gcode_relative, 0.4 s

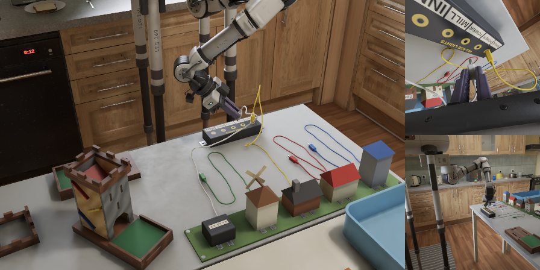R 570 -32 96, 26 66 -70, -87 48 13, 12. Base. Camera 1677 -572 843, -77 30 -56, 37 93 -2

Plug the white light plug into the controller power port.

G91 G1 X-12.7 Y16.1 Z-12.2 A7.3 B-9.7 C5.9 S0.0
